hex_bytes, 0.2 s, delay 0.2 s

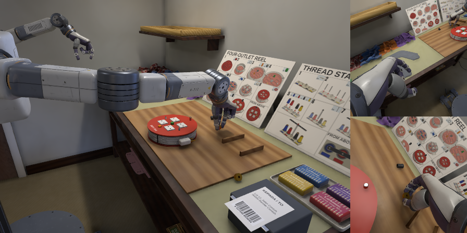R 171 382 814, 0 100 0, 54 0 84, 14, tips 15 31 125, 24 60 125, 6 59 126, -10 40 62, -21 39 56. L -480 195 1263, 10 93 -36, -95 -2 -32, 27, tips 15 -14 124, 21 -77 125, 6 -34 76, -9 -32 67, -20 -34 61. Base. Camera 1225, 0 39 92, 100 0 0

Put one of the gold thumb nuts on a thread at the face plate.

89C7267447FF8026B9FF88008008008008008008008008008018057ED7FA80D7F3800800800800800800B84800800800800800800800800800800800800800800800800800800
